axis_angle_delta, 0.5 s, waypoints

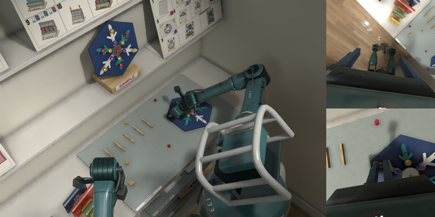R 377 -545 42, 46 -23 -86, -46 -89 -1, 15. L 401 115 388, 0 0 -100, 0 -100 0, 110. Base. Camera 139 481 1354, 18 -61 -77, -96 -27 -1

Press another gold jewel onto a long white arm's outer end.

right position: 0.1 -0.1 -0.5; rotation: -0.72 0.40 -0.56 0.1; gripper: 0.0
base: 0.0 0.0 0.0
